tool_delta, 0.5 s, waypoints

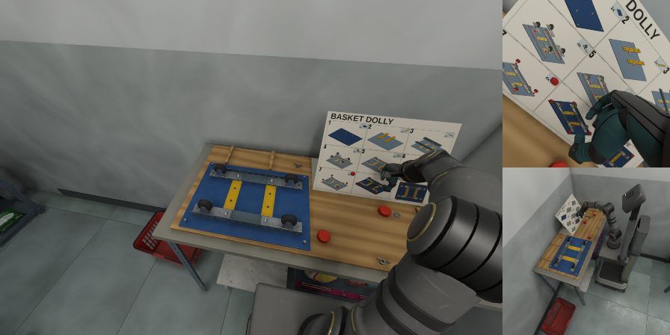R 450 501 421, -2 100 0, 29 1 96, 15, tips 14 20 91, 14 58 92, 5 37 62. Base. Head 11 45. Camera 1494, 0 71 71, 100 0 0

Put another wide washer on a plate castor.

R413463573500498483499t500501500i500499500m500500500 B500500500
